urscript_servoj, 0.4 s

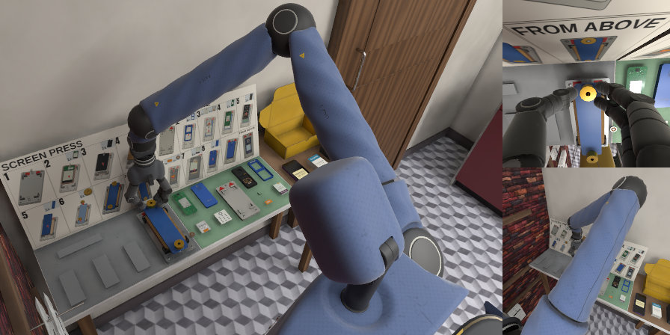R joints 124 11 -136 102 -47 25 -82, 770 -25 67, 0 0 -100, -20 -98 0, 29, tips 0 -27 177, 15 25 178, -15 25 178. Torso joints 597. Base. Camera -37 348 1057, 51 -52 -69, -64 -76 9
servoj([2.1566, 0.1986, -2.3721, 1.7722, -0.8158, 0.4396, -1.4356])
rq_move(206)
set_thumb([0.000, -0.027, 0.177])
set_index([0.015, 0.025, 0.178])
set_middle([-0.015, 0.025, 0.178])
set_torso([0.597])
set_base([0.000, 0.000, 0.0000])

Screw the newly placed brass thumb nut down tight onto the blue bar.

servoj([2.2274, 0.1255, -2.5008, 1.7916, -0.6486, 0.4793, -2.2260])
rq_move(207)
set_thumb([0.000, -0.025, 0.177])
set_index([0.015, 0.023, 0.178])
set_middle([-0.015, 0.024, 0.178])
set_base([0.000, 0.000, 0.0001])
